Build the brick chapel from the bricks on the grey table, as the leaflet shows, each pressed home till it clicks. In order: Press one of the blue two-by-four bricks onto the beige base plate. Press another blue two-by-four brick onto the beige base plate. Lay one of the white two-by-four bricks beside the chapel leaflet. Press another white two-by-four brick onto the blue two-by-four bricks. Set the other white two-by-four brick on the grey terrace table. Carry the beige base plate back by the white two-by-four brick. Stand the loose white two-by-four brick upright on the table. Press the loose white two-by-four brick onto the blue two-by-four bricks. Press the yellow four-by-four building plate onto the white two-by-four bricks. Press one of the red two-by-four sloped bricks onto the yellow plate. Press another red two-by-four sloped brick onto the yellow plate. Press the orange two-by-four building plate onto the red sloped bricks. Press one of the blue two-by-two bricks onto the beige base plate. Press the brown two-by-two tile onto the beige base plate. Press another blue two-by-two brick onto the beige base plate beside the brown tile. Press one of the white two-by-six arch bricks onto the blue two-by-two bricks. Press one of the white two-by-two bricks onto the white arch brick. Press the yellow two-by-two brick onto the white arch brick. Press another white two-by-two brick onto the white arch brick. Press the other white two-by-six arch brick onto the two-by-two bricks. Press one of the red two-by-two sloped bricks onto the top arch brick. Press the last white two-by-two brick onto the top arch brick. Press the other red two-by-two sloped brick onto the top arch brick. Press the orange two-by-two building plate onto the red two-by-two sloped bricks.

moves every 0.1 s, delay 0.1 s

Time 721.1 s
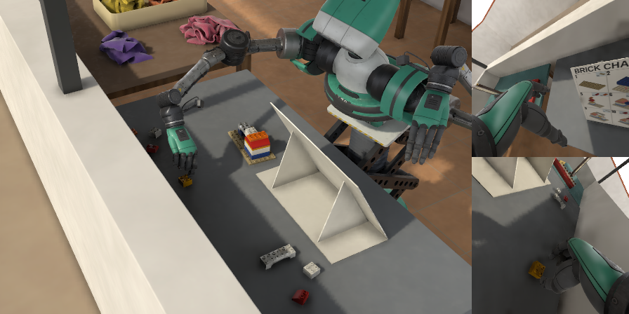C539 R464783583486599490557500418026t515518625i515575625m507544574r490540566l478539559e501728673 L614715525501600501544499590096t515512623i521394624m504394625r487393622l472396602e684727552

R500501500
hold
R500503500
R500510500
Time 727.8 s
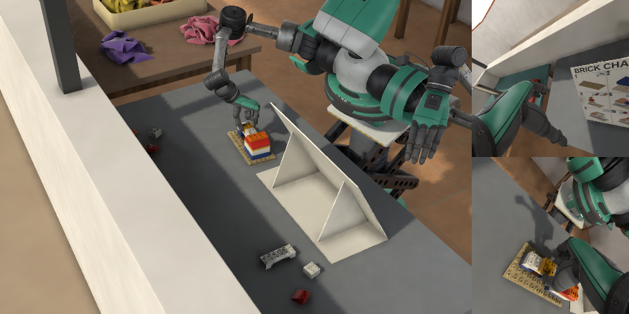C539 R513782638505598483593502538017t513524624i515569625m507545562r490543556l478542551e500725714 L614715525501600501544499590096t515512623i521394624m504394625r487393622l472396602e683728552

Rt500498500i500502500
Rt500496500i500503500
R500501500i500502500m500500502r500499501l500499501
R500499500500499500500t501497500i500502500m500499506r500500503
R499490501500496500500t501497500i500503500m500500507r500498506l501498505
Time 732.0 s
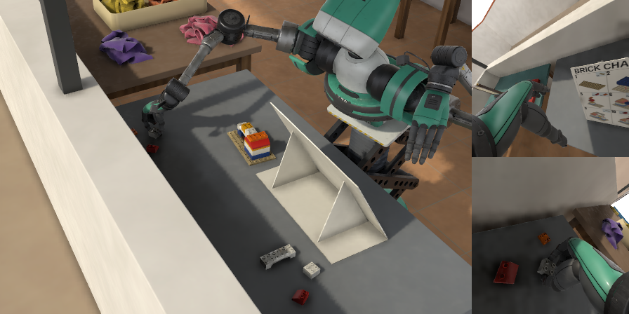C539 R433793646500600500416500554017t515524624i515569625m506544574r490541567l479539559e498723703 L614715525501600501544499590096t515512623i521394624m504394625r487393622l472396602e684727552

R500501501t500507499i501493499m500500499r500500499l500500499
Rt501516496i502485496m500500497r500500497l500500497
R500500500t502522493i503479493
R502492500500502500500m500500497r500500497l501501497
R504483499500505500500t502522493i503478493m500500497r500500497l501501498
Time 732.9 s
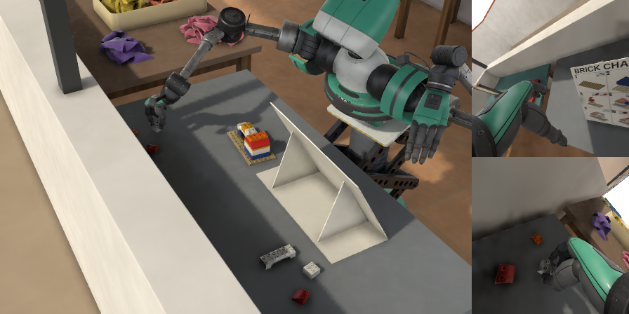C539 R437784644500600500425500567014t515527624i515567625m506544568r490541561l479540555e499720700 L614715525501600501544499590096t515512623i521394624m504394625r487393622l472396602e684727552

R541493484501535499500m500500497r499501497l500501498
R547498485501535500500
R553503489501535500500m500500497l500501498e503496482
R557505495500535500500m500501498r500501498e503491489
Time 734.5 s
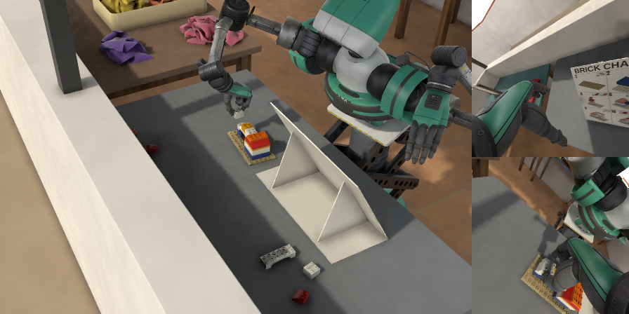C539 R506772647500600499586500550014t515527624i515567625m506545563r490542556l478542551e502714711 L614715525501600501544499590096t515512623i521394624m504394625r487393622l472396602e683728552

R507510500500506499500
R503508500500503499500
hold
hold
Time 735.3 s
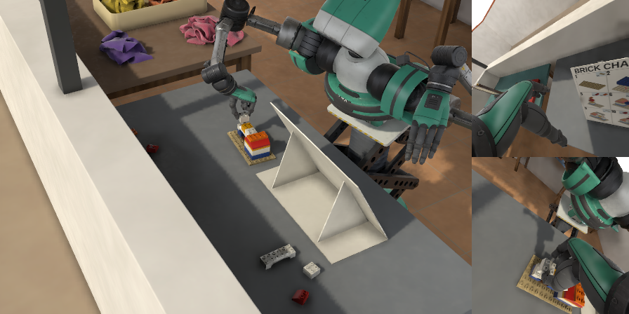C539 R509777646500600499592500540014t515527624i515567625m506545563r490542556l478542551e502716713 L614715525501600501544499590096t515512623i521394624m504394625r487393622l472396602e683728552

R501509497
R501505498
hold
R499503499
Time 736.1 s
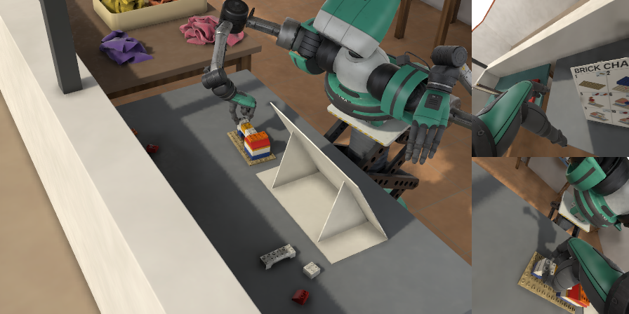C539 R509781645501600497591500540014t514527624i515567625m506545563r490543556l478542551e501718712 L614715525501600501544499590096t515512623i521394624m504394625r487393622l472396602e683728552

R505502502t503524492i504477492
R502502501
R498503500
R497506499
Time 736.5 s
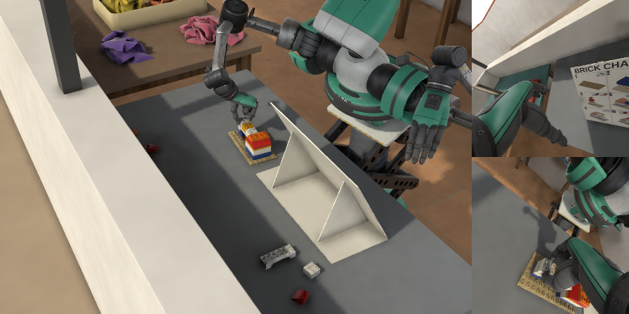C539 R510781645501600497592501540014t515527624i516567625m506545563r490543556l478542551e501718713 L614715525501600501544499590096t515512623i521394624m504394625r487393622l472396602e683728552

R498510500
R499512500
R499512500
hold
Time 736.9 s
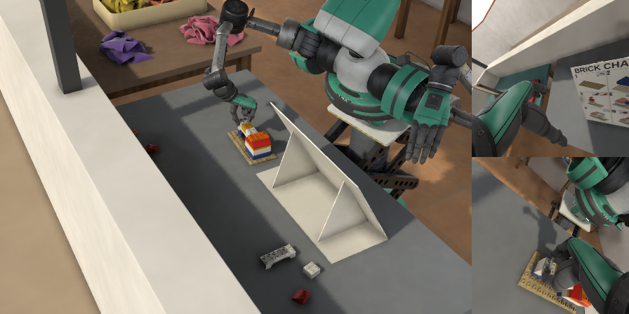C539 R510782645501600497592501540014t515527624i516567625m506545563r490543556l478542551e501718712 L615715525500600501544499590096t515512623i521394624m504394625r487393622l472396602e683728552

hold
hold
R500506501t501512497i501488497
R500502501t500499500i500499500
R500501500i500501500
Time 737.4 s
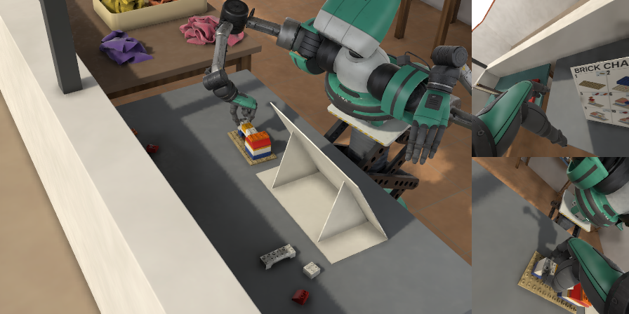C539 R510782645501600497592501540015t515527624i516568625m506545563r490543556l478542551e501718712 L615715525501600501544499590096t515512623i521394624m504394625r487393622l472396602e683728552

R500501500t500499500i500501500
Rt500498500i500501500
Rt500497500i500502500
Rt500497500i500503500
R500500500
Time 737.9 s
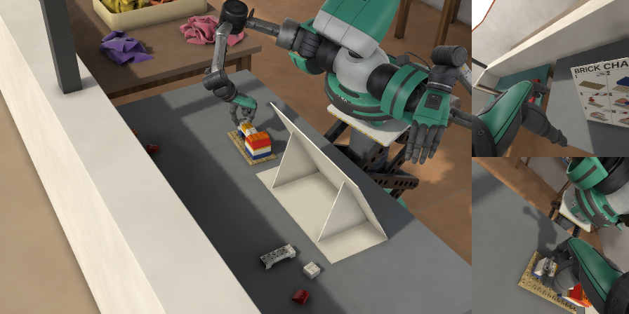C539 R510782645501600497592501540019t515523624i516571625m506545563r490543556l478542551e501718712 L614715525501600501544499590096t515512623i521394624m504394625r487393622l472396602e683728552

Rt500498500i500501500m500499505r500499502l500500503
Rt500498500i500501500m500498507r500498506l500499503
Rm500498508r500499504l501498506
R500500500m500500506r500499503l500499504
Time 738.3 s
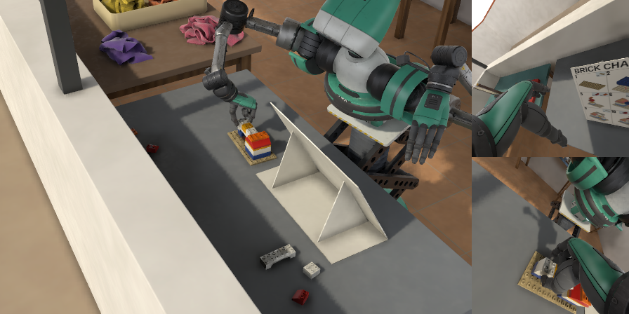C539 R510782645501600497592500540022t515521624i516573625m506543568r490541560l478541554e501718712 L614715525501600501544499590096t515512623i521394624m504394625r487393622l472396602e683728552

Rm500501504r500500502l500500503
Rt500499501l500500502
Rr500500502
Rm500500501r500500502
Rr500500502l500500501 Lm500501500
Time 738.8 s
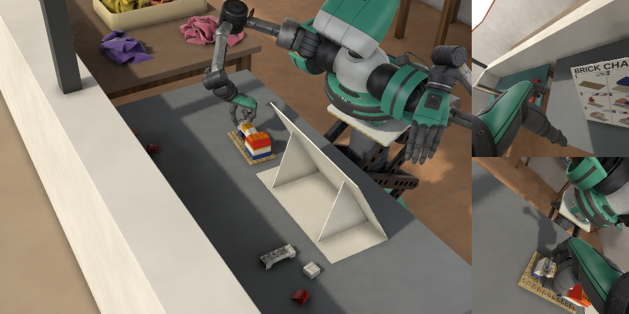C539 R510782645501600497591500540024t515520625i516573625m506544574r490541563l478540558e501718712 L614715525501600501544499590096t515512623i521394624m504394625r487393622l472396602e683728552

Rr500500502 Li498500500m500515500r500508501l500501501
Li496500500m500547485r500538496l502520507
Rr500499501l501499501 Li495500500m501556465r502563471l505552499
Lm502543453r502555450l507563472
Rr500500501 Li498500500m502519463r502529451l505543452
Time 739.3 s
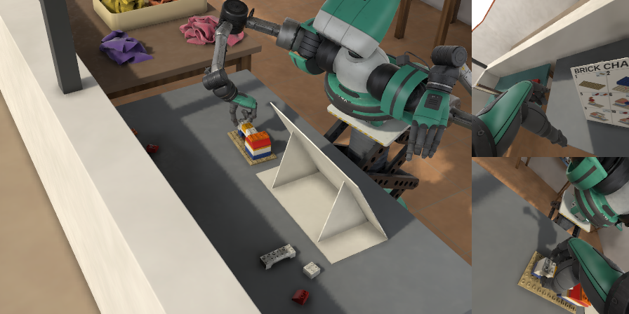C539 R510782645501600497591500540024t515520625i516573625m506543574r490541565l478540559e501718712 L614715525501600501544499590081t515512623i518394624m504438612r487432617l474418609e683728552

Lr501506472
Ll500500481
Lr501499497
R499495500500498501500 Lt500495501i499505501r500499498l501500498
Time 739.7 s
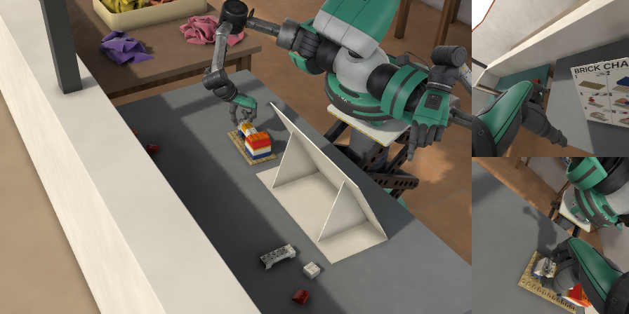C539 R510782645501600497591500540024t515520625i516573625m506543574r490540566l479539560e501718712 L614715525501600501544499590071t515512623i516395624m506457575r490461568l478461562e683728552

R496485500500495501500 Lt500489501i499511501
R488478501500488500500 Lt500488501i500511501
R479477503500479500500e501488487 Lt500487500i500512500
R471481504500471500500 Lt500488500i500513500
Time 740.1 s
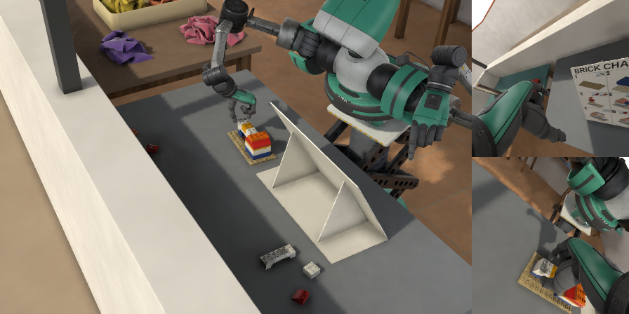C539 R508777645500600497588501548024t515520625i516574625m506543574r490540566l479539560e501717711 L614715525501600501544499590057t515503624i515405625m506457575r490460566l479461560e683728552

R465484505500465500500 Lt500487500i500513500
R460488507500463500500e502487482 Lt500486500i500513500
R458491509500462501500e507477486 Lt500488500i501511500m500500499r500500499l500500499
R457493512501462501500e509475490 Lt500501500i500501500
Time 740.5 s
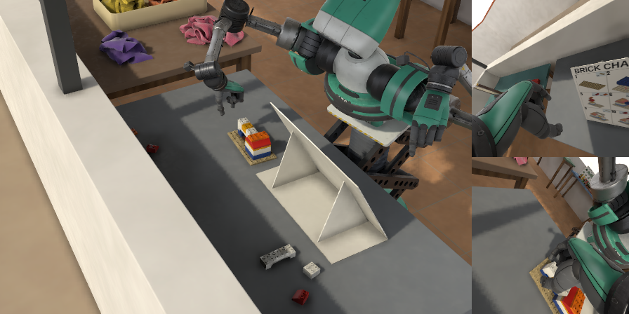C539 R494770647502600497558501581024t515520625i516574625m506543574r490540566l479539560e502712705 L614715525501600501544499590034t515488624i515420625m506457575r490460566l479461560e684727552

R456494513501462501500e507483496 Lt500499500i500501500
R454496515500462501500e504493506 Lt501491498i501511498
R453498517500462501500e502499513 Lt502472494i503528493m500500497r500500497l500499498
R453498519500462501500 Lt500499500i499500500m500500501r500500501l500500501
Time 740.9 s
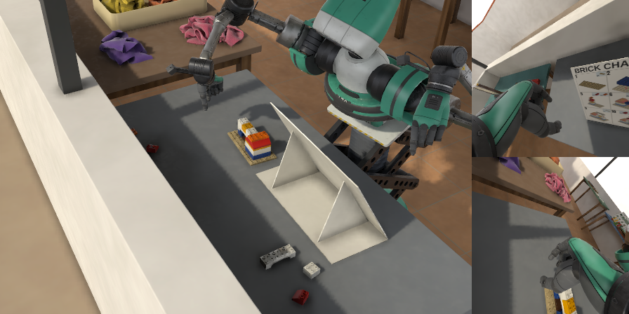C539 R477767652503600498509502600024t515520625i516574625m506543574r490540566l479539560e504705703 L614715525501600501544499590026t515482624i515426625m506457574r490460565l479461559e684727552

R453498521500462501500 Li499489502m500500501r500500501l500500501
R454499524500462501500
R455499528500461502500e503520541
R462498531500463502500e504532548
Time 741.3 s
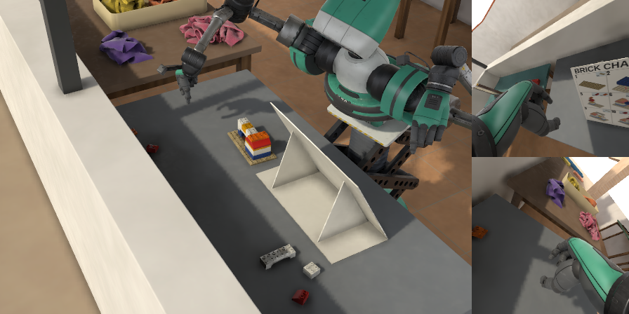C539 R458765660504600500458502591024t515520625i516574625m506543574r490540566l479539560e505707713 L614715525501600501544499590023t515479624i515426625m506457574r490460566l478461560e684727552

R472497535500466502500e509535551
R483497531499472502500e512531544
R491499520499478502500e511525532
R496501509499485502500
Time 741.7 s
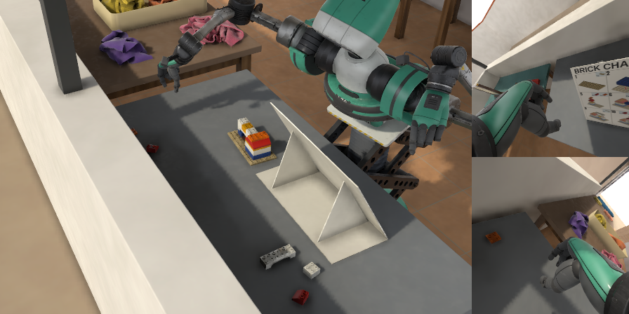C539 R445764673502600501421501561024t515520625i516574625m506543574r490540566l479539560e508720731 L614715525501600501544499590025t515481624i515425625m506457574r490460566l478461560e684728552

R498502503500491501500
R499501501500495500500
R500501500500498500500
R500501500
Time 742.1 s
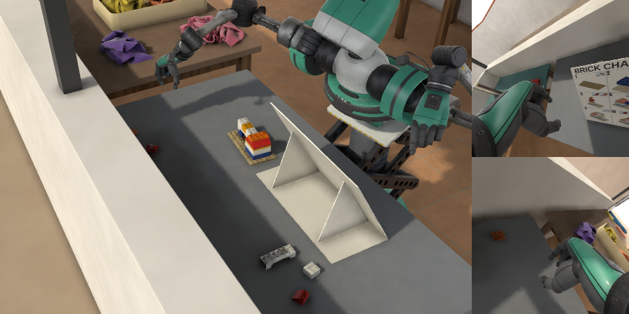C539 R444764676500600500412500548024t515520625i516574625m506543574r490540566l479539560e510724737 L614715525501600501544499590026t515481624i515425625m506457574r490460566l478461560e684727552

hold
hold
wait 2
B499504495
B497511486
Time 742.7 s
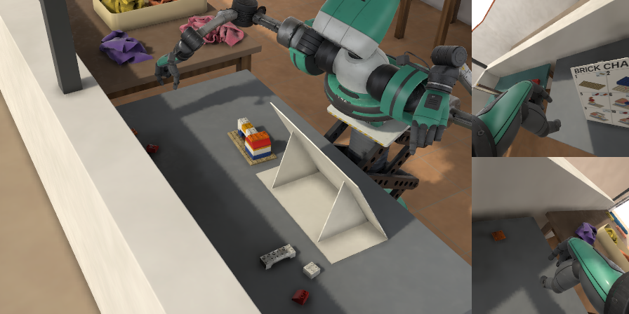C539 R444764676500600500412500548024t515520625i516574625m506543574r490540566l479539560e510724737 L614715525501600501544499590026t515481624i515425625m506457574r490460566l478461560e684727552

B495520474
B494529464
B493537454
B492543446
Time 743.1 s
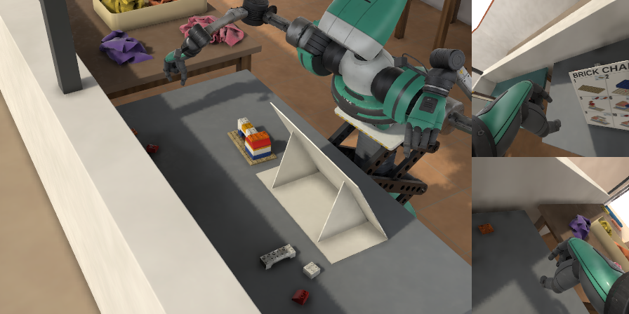C539 R452764685500600500416500555024t515520625i516574625m506543574r490540566l479539560e521724739 L610715521501600501551499586026t515481624i515425625m506457574r490460566l478461560e682727544

B490548438
B490553432
B489557427
B490559425
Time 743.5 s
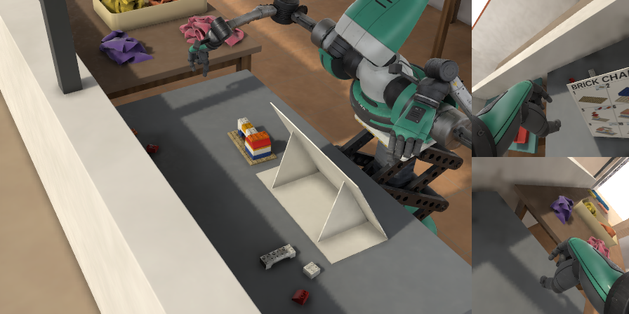C539 R473764702500600500428500569024t515520625i516574625m506543574r490540566l479539560e549724743 L599715512501600500566499575026t515481624i515425625m506457574r490460566l478461560e674727523

B489560424
B490560424
B489558426
B490555429
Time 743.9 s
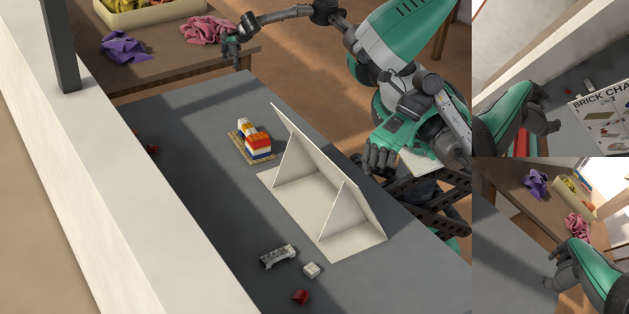C539 R502764716500600500444500583024t515520625i516574625m506543574r490540566l479539560e584724740 L584715504501600500581499559026t515481624i515425625m506457574r490460566l478461560e660727499

B490551435
B491546441
B492540449
B493533458
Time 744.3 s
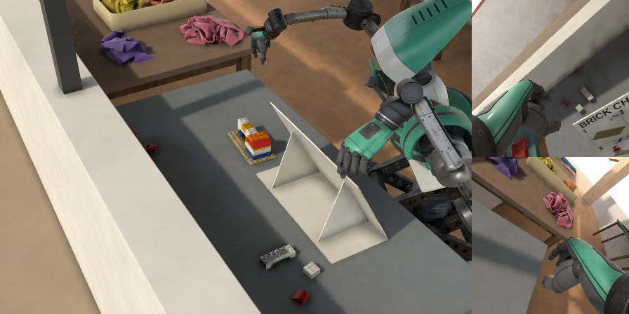C539 R528764723500600500460500592024t515520625i516574625m506543574r490540566l479539560e615724732 L570715500501600500590499544026t515481624i515425625m506457574r490460566l478461560e643727481

B495525469
B496516479
B498508490
hold
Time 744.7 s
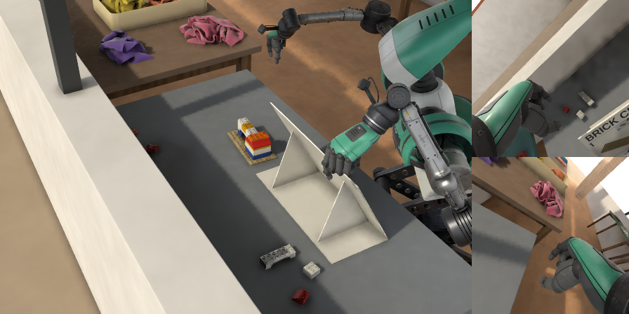C539 R540764725500600500468500595024t515520625i516574625m506543574r490540566l479539560e629724726 L564715499501600500593499536026t515481624i515425625m506457574r490460566l478461560e633727472

hold
hold
hold
hold
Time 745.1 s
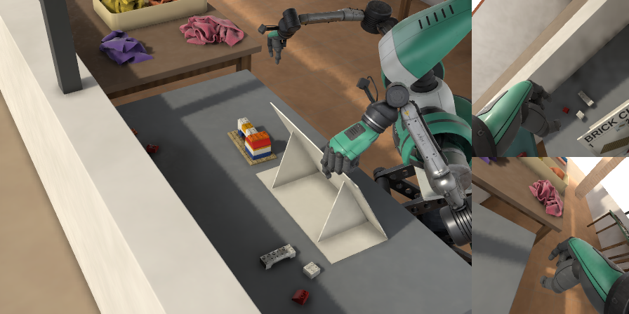C539 R540764725500600500468500595024t515520625i516574625m506543574r490540566l479539560e630724725 L563715499501600500593499536026t515481624i515425625m506457574r490460566l478461560e633727472

hold
L499502500500501500500
L498504500500503499500
L496506500500505497500
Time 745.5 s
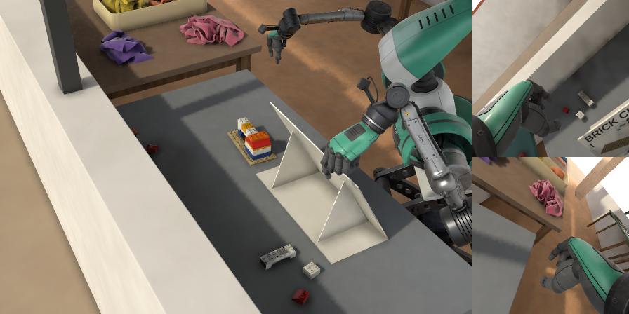C539 R540764725500600500468500595024t515520625i516574625m506543574r490540566l479539560e630724725 L563715499501600500594499535026t515481624i515425625m506457574r490460566l478461560e633728472

L494509500501507496500
L493511500501509496500
L491514500502512495500e498505499
L489517501502514495500e499502499
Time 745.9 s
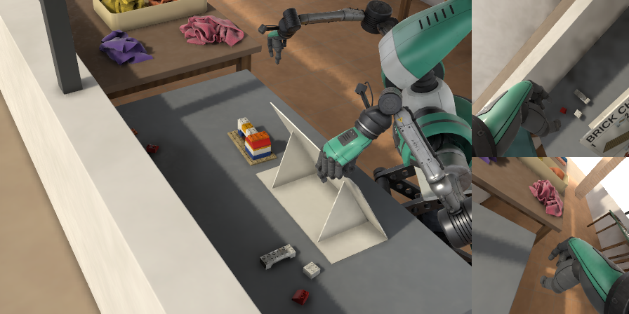C539 R540764725500600500468500595024t515520625i516574625m506543574r490540566l479539560e630724725 L561719499507600501597493525026t515481624i515425625m506457574r490460566l478461560e632729472

L488518501502516495500e497505500
L486520502502517495500e494507500
L484523502503519495500e493506500
L483524504503520496500e494506500
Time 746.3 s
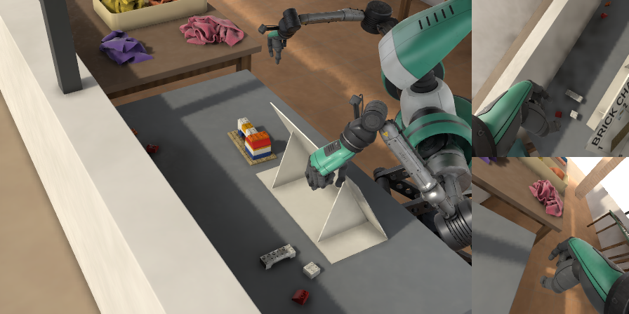C539 R540764725500600500468500595024t515520625i516574625m506543574r490540566l479539560e630724725 L556727500515599502599485501026t515481624i515425625m506457574r490460566l478461560e631731472

L482525504504521497500e494507501
Re500497499 L482525505504521498500e492505501
L481527505504522498500
L480527506504522500500
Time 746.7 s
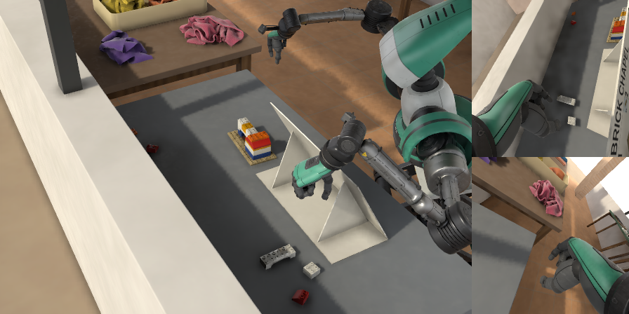C539 R540764725500600500468500595024t515520625i516574625m506543574r490540566l479539560e630723725 L549737501520598502594482471026t515481624i515425625m506457574r490460566l478461560e628733472

L479529506505521501500e489508502
L480528506504520502500e498495499
L482526504504518503500e499491499
L482526504504517504500e497494500
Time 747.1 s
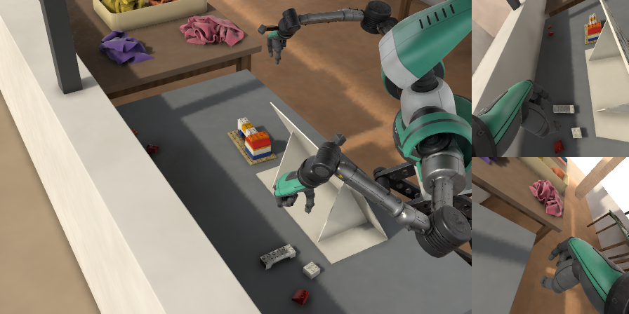C539 R540764725500600500468500595024t515520625i516574625m506543574r490540566l479539560e630724725 L541748504520598502581485443026t515481624i515425625m506457574r490460566l478461560e622737473

L482526502503516505500e496495500
Re500501499 L483527501503515505500e496494501
L484526500502513506500e495495501
L485523499501512506500e495497501
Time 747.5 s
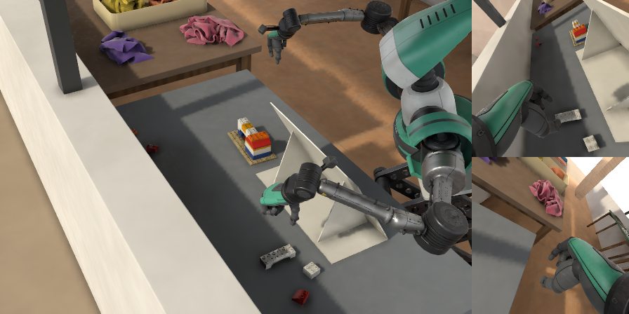C539 R540764725500600500468500595024t515520625i516574625m506543574r490540566l479539560e630724725 L533758505514599503567493426026t515481624i515425625m506457574r490460566l478461560e620735474

L487523498500510506500e494499501
Re500501499 L488520496500508506500e496497501
L489517495500507505500e497497500
L491514495499506505500e497497500
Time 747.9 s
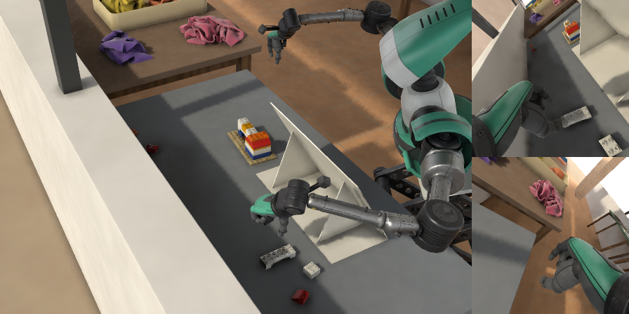C539 R539764725500600500468500595024t515520625i516574625m506543574r490540566l479539560e630724725 L527767504506600502557498418026t515481624i515425625m506457574r490460566l478461560e618734475

Re500498500 L493513495499505504500e497499500
L494510495499504503500e498497500
L496509496499503503500e498496500
L497506497
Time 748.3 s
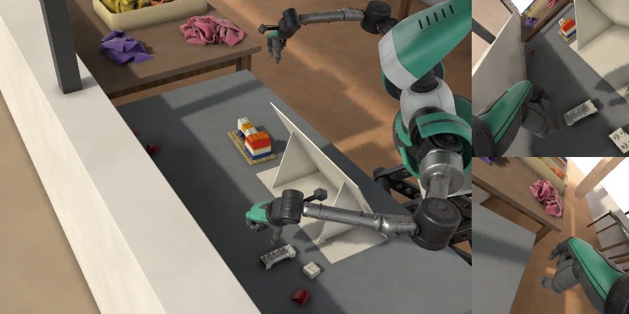C539 R540764725500600500468500595024t515520625i516574625m506543574r490540566l479539560e630724725 L524771502501600500551500414026t515481624i515425625m506457574r490460566l478461560e616733475

L499503498500501501500
L500502499
hold
hold
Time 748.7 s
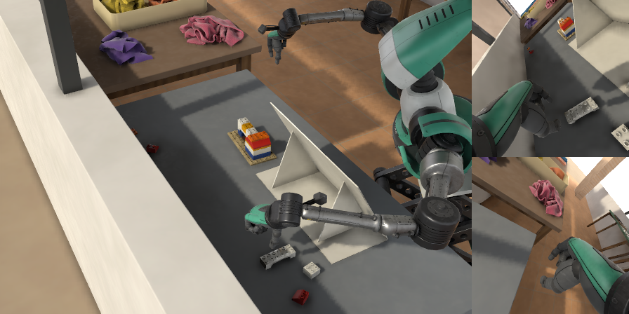C539 R540764725500600500468500595024t515520625i516574625m506543574r490540566l479539560e630724725 L524772501499600500549500413026t515481624i515425625m506457574r490460566l478461560e616732475

L501501500
L505505502
L510511505
L517518508
L520523508
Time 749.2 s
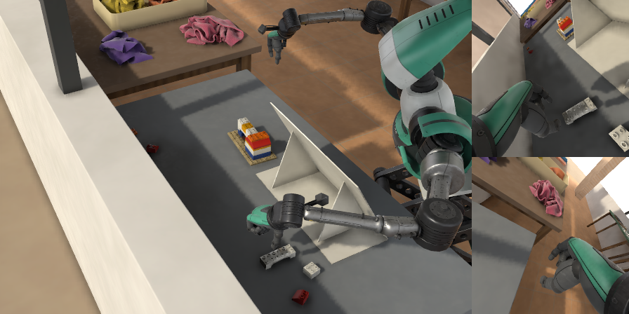C539 R540764725500600500468500595024t515520625i516574625m506543574r490540566l479539560e630724725 L525774502499600500550500413026t515481624i515425625m506457574r490460566l478461560e618733474

L517523507
L511520505
L505514503
L502508501
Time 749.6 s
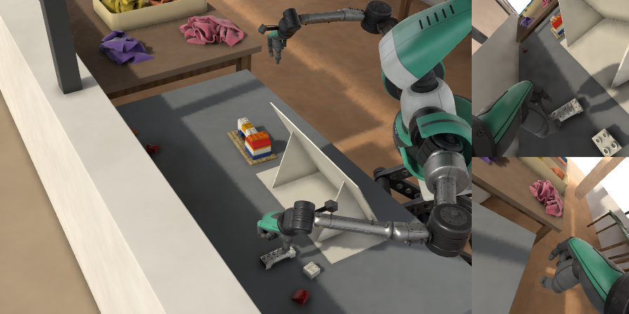C539 R540764725500600500468500595024t515520625i516574625m506543574r490540566l479539560e630724725 L532783505499600500550500413026t515481624i515425625m506457574r490460566l478461560e624736473

L501504500499500500500
hold
L500501500500500500500
L500500500
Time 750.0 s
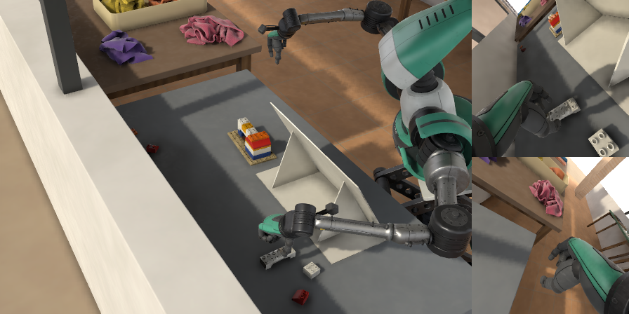C539 R540764725500600500468500595024t515520625i516574625m506543574r490540566l479539560e630724725 L533785505499600499550500413026t515481624i515425625m506457574r490460566l478461560e625736473

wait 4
L500500500
hold
hold
L500509501
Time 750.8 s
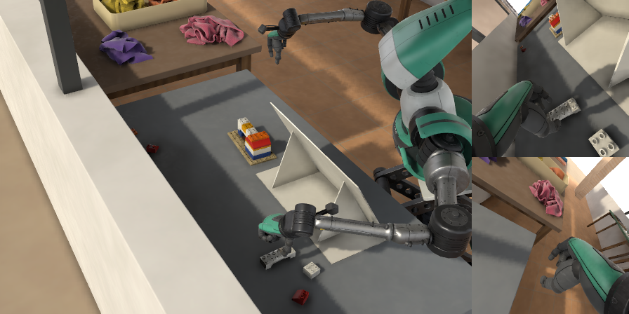C539 R540764725500600500468500595024t515520625i516574625m506543574r490540566l479539560e630724725 L533785505499600500550500413026t515481624i515425625m506457574r490460566l478461560e625736473

L499518501500500499500
L500521501
L500517500t500497500i500502500
L501512500t500495500i500504500
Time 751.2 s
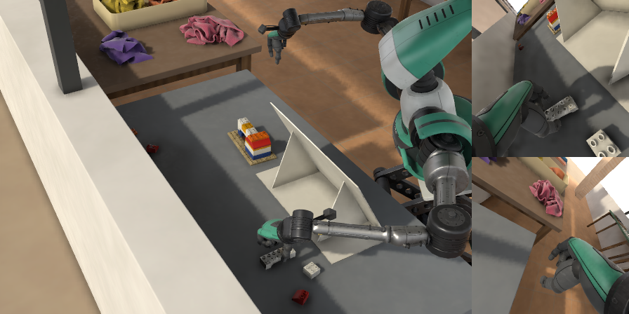C539 R540764725500600500468500595024t515520625i516574625m506543574r490540566l479539560e630724725 L532791505500600500549500413025t515481624i515425625m506457574r490460566l478461560e624736473

L500507500
L500504500t500496500i500504500
Lt500496500i500504500
Li500504500
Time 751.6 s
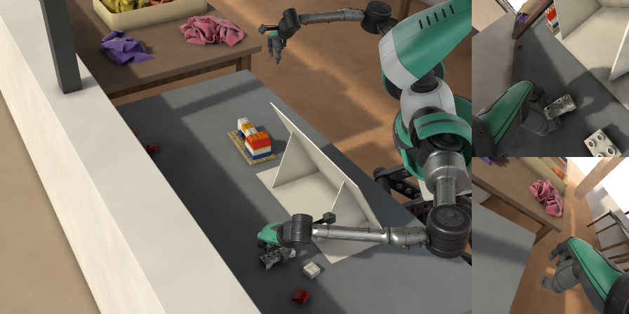C539 R540764725500600500468500595024t515520625i516574625m506543574r490540566l479539560e630724725 L532794505500600500550500413018t515476624i516429625m506457574r490460566l478461560e624737473

Lt499497500i499504500
Lt500495499i500506499
Lt501483495i502518495m500500497r500500498l501500498
Lt503471490i504529489r500500497
Lt503468488i505531487m500500497l501500497
